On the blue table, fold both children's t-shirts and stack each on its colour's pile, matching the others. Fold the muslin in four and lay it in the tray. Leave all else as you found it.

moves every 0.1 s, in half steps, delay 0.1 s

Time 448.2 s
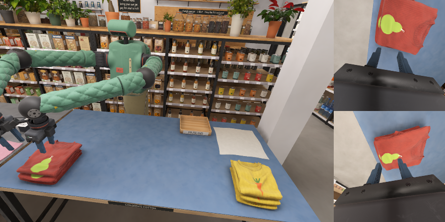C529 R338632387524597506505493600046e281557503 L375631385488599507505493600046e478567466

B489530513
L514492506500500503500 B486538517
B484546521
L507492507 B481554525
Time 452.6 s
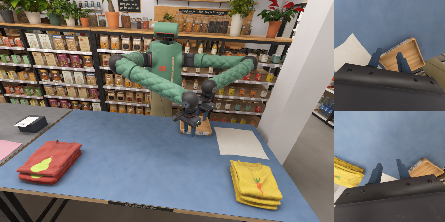C529 R542634426512599510434501575040e431556494 L564634468493600499433496574043e657558553

R565506519496478501500 L551508559501478496500e540506542
R565508519496478501500 L551508556501478496500e536502541
R562508519496478501500 L547508552501480496500e533508538
R561510521494478500497 L547510552501478496500e531508539
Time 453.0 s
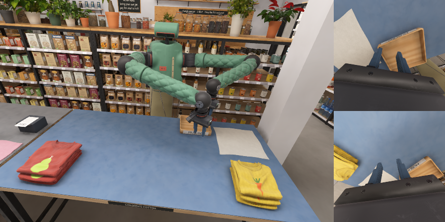C529 R558637430509599508421502561040e447558493 L577637481496600498421498561040e670558568

R557510517494480500500 L544510546500478497497
R555510515496478501500 L541510544500478497500
R557510514496478501500 L540512542501478496500
R552512512494478500500 L540514539501480496500
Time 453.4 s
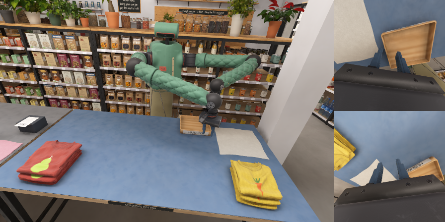C529 R571640433507600506412503548037e459561494 L587640491499600498412500547037e677559578

R550514512494478500500 L538514535501480496500
R548514511496478501500 L536514532501478496500e517508525
R547516510496478501500 L534514531501478496500
R542516508494480500500 L533516527500480497500
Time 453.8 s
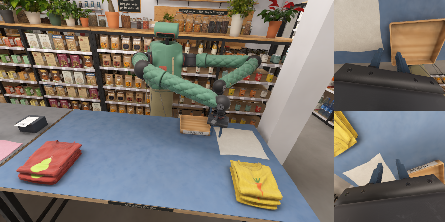C529 R581643435505600504406503534037e467563494 L595643497501600499406502534037e681560584

R542522508494482500500 L530522524500480497500
R540528505494484500500 L527530521500482497500
R537546505496486499500 L524546518500486497500
R531562505496488499500e565556516 L523562517500488497500e503526500
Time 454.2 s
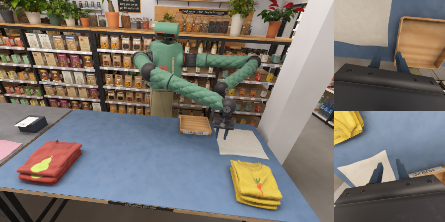C529 R592651436505600501402504520037e479569497 L602651502504600499402504520037e685564591

R525564503497490500500e561558515 L518566513500490497500
R521556504497490500500e558554518 L513558510499490499500
R514548503499492499500 L509546508499492499500
R510534504497494497500 L506532506499494499500
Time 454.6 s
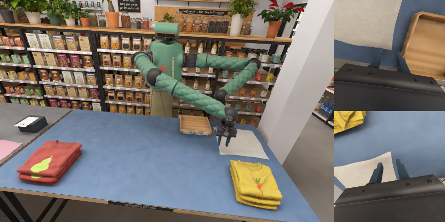C529 R597663437504600500401504513037e485575498 L606664504505600499401505513037e685568592

R506522503 L504522504
R501510501 L500512503500498500500
hold
L499498501
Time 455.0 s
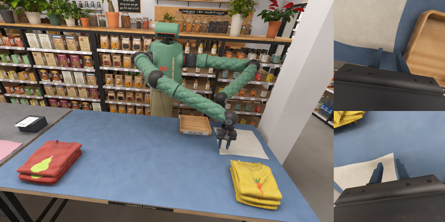C529 R598668437505600499401505511037e488579499 L606668504505600499401505511037e685571592

hold
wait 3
L496498501
hold
L496496501
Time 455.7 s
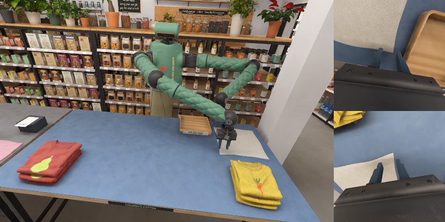C529 R598668437505600499401505511037e488579499 L606668504505600499401505511037e685571591

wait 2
L499498501
R500500503 L499502501
R500504503 L499504501
R500510506 L500510503
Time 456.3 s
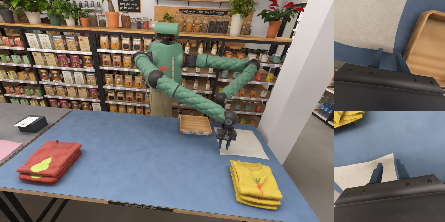C529 R598669437505600499401505511037e488580499 L606669504505600499401505511037e685571591

R500514506 L501514501
R501516504 L501516501
R500516503 L501516501e493504484
R500514503 L500516503e493506487
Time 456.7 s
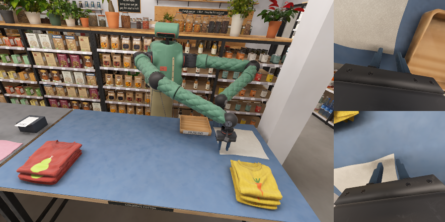C529 R599673437505600499401505511037e490582500 L607673504505600499401505511037e685572591

R497514503 L499516501
R496520504 L497518503
R497510500 L500510500
R497512503 L500512503
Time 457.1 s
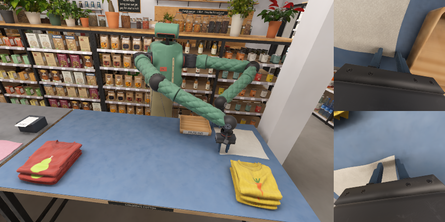C529 R599677437505600499401506511037e490585500 L607677504505600499401505511037e685574590

R497506503 L497508503
R499502501 L497504503
hold
hold
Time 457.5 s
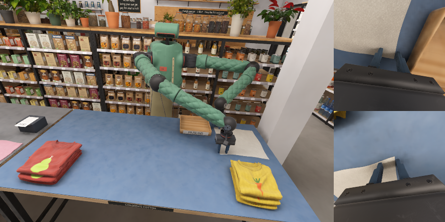C529 R599678437505600499401505511037e491586501 L607678504505600499401505511036e685574590

R500502503500498500493 L500504503501500499493
R503502503500498500487 L501504501501500499488
R504502501 L504504501
R508500500500500497494 L508504500499500499492
